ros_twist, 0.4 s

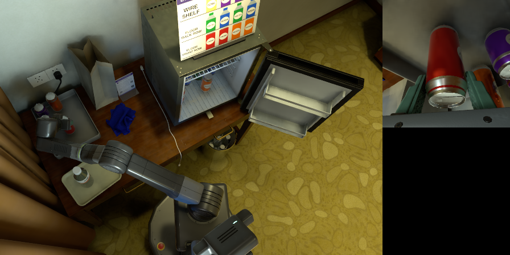R 477 644 875, 47 -5 -88, 11 99 0, 52. Base. Camera -166 204 2343, 38 -10 -92, -6 -99 9

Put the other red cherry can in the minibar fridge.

twist: {linear: {x: 0.000, y: -0.002, z: 0.078}, angular: {x: 0.01, y: 0.01, z: 0.01}}
gripper: {position: 0.046}
cmd_vel: {linear: {x: 0.000, y: 0.000}, angular: {z: 0.000}}
